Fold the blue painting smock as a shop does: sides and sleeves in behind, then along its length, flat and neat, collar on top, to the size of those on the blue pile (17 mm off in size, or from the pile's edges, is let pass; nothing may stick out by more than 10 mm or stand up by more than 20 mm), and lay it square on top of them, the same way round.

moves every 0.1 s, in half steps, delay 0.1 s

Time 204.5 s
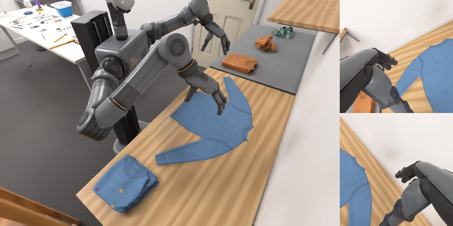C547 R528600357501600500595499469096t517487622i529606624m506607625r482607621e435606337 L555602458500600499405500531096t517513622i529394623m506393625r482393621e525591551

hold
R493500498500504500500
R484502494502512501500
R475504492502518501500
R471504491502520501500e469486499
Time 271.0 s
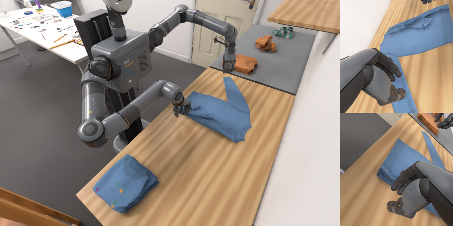C547 R510669407492599489561514578023t517527623i525566624m506567624r486567621e427626342 L589652491500600500499500600026t517474624i525432625m506432625r485431621e517589559

R506534515500494500500 L520512524500498500500
R511520518 L520514522
R513506521 L520514522
R515500521 L518512522500498500500
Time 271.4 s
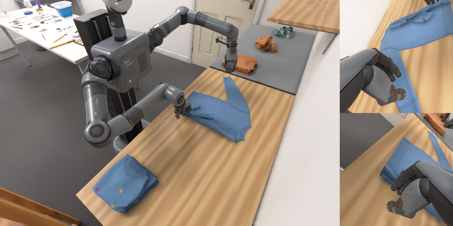C547 R511674410492599489558514580023t517527623i525566624m506567624r486567621e429628343 L593654495500600500498500600026t517475624i525432625m506432624r485431621e518591559

R515500521 L517514521
R515498521 L516514517
R515498519 L514514517
R513500520 L512518516
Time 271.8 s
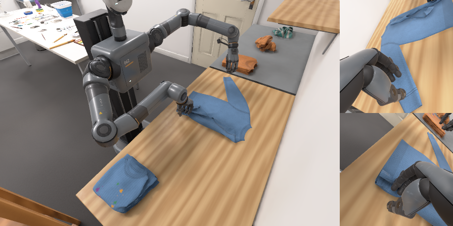C547 R515674415492599489559514580023t517527623i525566624m506567624r486567621e436630346 L597658500500600500497500600026t517475624i525432625m506432624r485431621e520595558

R513500521 L512520514
R515500521 L511522512500498500500
R515500521 L511524512
R515500521 L509524510
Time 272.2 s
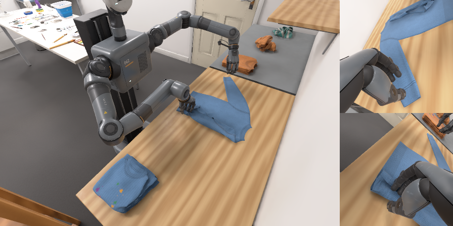C547 R518674419492599489559514580023t517527623i525566624m506567624r486567621e440631348 L599662502500600500496500600026t517475624i525432625m506432624r485431621e521597558

R515500521 L507524511
R515500521 L506522509
R512498518 L506518507
R507498511 L501510504
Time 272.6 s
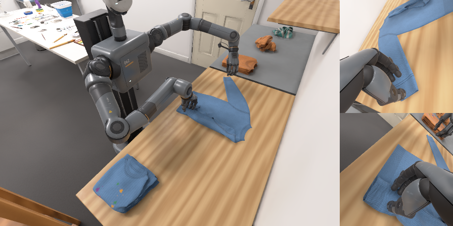C547 R521674424492599489558514580023t517527623i525566624m506567624r486567621e445632350 L601667504500600500496500600026t517475624i525432625m506432625r485431621e522600557

R503500503
L500498498
hold
Re501490496 L500500500
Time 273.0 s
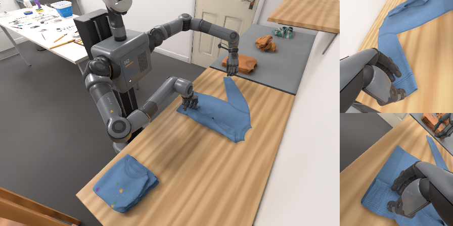C547 R522674425492599489559514580023t517527623i525566624m506567624r486567621e446632351 L601668505500600500496500600026t517475624i525432625m506432624r485431621e522601557

Re509458487
Re514428480
R498500500500500500500e516414482
Re518416489
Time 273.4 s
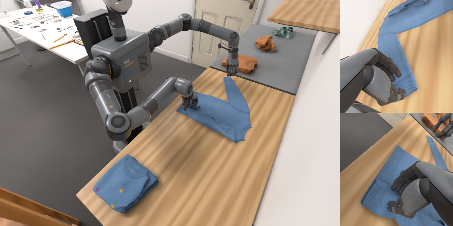C547 R522674425492599489558514580023t517527623i525566624m506567624r486567621e449619348 L601668505500600500496500600026t517475624i525432625m506432624r485431621e522601557

Re518418496
Re516414500
R500500498e516414506
Re518416514
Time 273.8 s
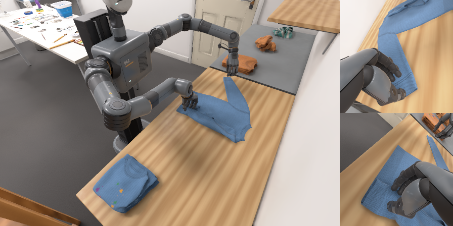C547 R522674425492599489559514580023t517527623i525566624m506567624r486567621e452605347 L601668505500600500496500600026t517475624i525432625m506432624r485431621e522601557

Re517420519
Re519422526
R498500500e520424532
Re520426539
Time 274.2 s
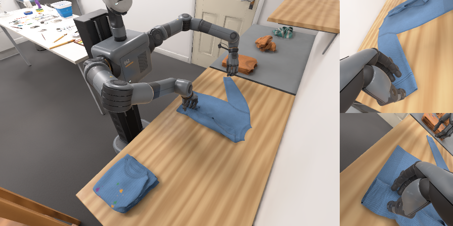C547 R522674425492599489559513580023t517527623i525566624m506567624r486567621e456587352 L601668505500600500496500600026t517475624i525432625m506432624r485431621e522601557

Re521428546
R500500500e521430553
Re520436557
R500500498499500502500e518442557
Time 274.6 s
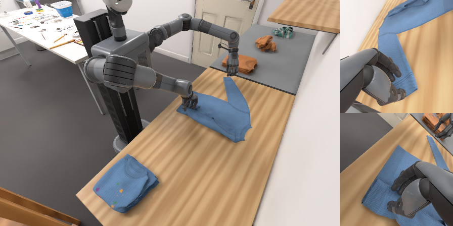C547 R522674425492599489559513580023t517527623i525566624m506567624r486567621e460571361 L601668505500600500496500600026t517475624i525432625m506432624r485431621e522601557

R500500498e516450558
Re515460552
Re510470541
R498488500501500498500 L500502498
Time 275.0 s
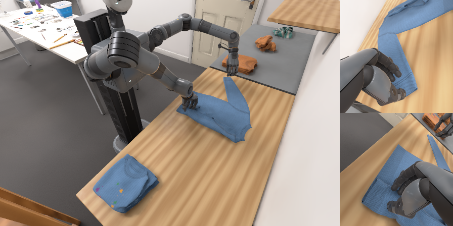C547 R522674425491599489559514580023t517527623i525566624m506567624r486567621e463560374 L601668505500600500496500600026t517475624i525432625m506432624r485431621e522601557

R498472499503502497500 L501506498
R500460498505506497500 L501508498498500500500
R500458498505506495500 L501508498
R495460497505508495500 L501510498498500500500
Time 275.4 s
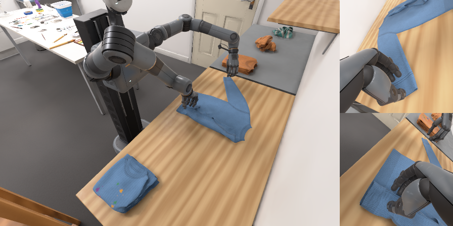C547 R522667424495600493562509578023t517527623i525566624m506567624r486567621e458554374 L602670504500600499496501600026t517475624i525432625m506432624r485431621e523602556

R490462494503512497500 L501512498496500499500
R486462485501516498500 L501512498
R478460478501516498500 L502512500498500500500
R469462473503514497500 L502512500498500500500
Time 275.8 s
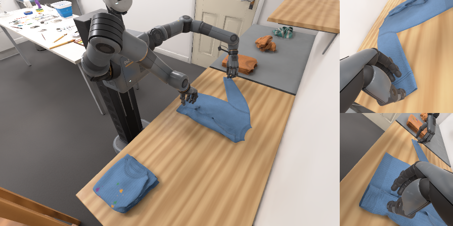C547 R519658422497600495570506571023t517527623i525566624m506567624r486567621e450546376 L602673504500600496496504600026t517475624i525432625m506432624r485431621e523604556

R463466468503514497500 L500512498496500499500
R458472461502514500500 L498512499
R455476459502514500500 L500512502
R455480459501514498500 L500510500
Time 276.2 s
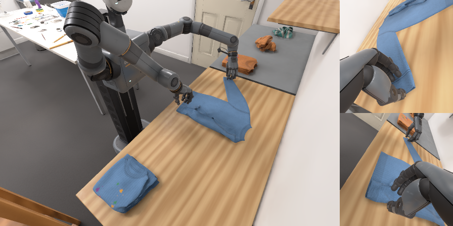C547 R511652415498600498576503564023t517527623i525566624m506567624r486567621e439541375 L602675504500600494496506600026t517475624i525432625m506432625r485431621e523605556

R455486459501512498500e438484500 L500510500
R456490461502510500500e447488500 L500508500e503498497
R458494463502508500500e456488504 L500508500
R472496476500506500500 L500506500
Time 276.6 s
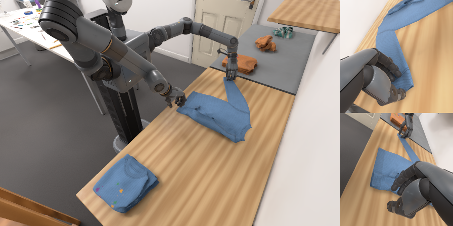C547 R500649405501600500582499557023t517527623i525566624m506567624r486567621e423537374 L602677504501600495496505600026t517475624i525432625m506432624r485431621e524606555

R489498490
R500500498
hold
hold
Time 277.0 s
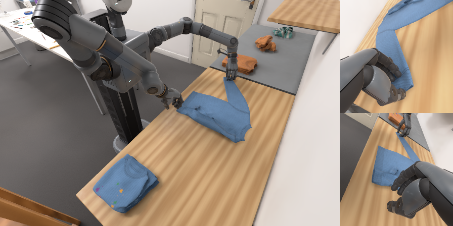C547 R499649404500600500583500556023t517527623i525566624m506567624r486567621e422536375 L602677504501600495496505600026t517474624i525432625m506432624r485431621e524606555

Lt500499500i500501500
L500504498t500495500i499506500m500505500r500505500
L499504494
L500504492t500495500i499506500m500505500r500505500
L500504492t500495500i499506500m500505500r500505500
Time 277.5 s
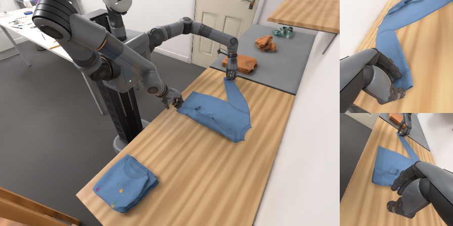C547 R499649404500600500583500556023t517527623i525566624m506567624r486567621e422536375 L602677503501600495496505600018t517471624i525437625m506436625r486436621e524606555

L500504490t500495500i499506500m500505500r500505500
R500500500 L500504490t500495500i499507500m500505500r500505500
L500504492t500494500i499507500m500505500r500505500
L500504492t500494500i499507500m500505500r500505500
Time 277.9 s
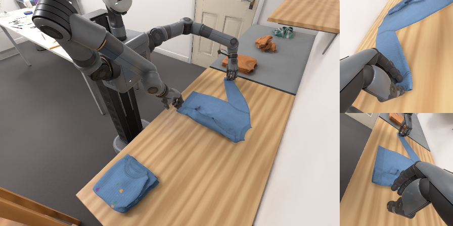C547 R499649404500600500583500556023t517527623i525566624m506567624r486567621e422536375 L602677501501600495496505600006t516466624i524445625m506443625r486442621e524606555

L500506492t500493500i499507499m500505500r500505500
L500506492t500493499m500505500r500505500
L499506494t500492499i500504499m500505500r500505500
L499506494m500506500r500505500
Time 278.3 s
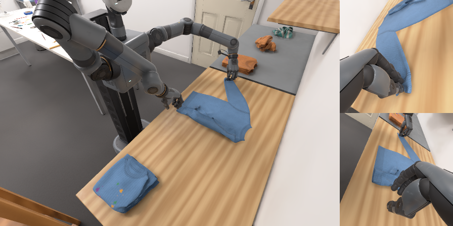C547 R499648404500600500583500556023t517527623i525566624m506567624r486567621e422536375 L602677500501600495496505600000t516463625i524450625m506448625r487448621e525607554

Lt502482494i499509497m500504498r500504500
L499506496t505466485i499517492m500509494
Lt507456476i498521488m500513492
hold
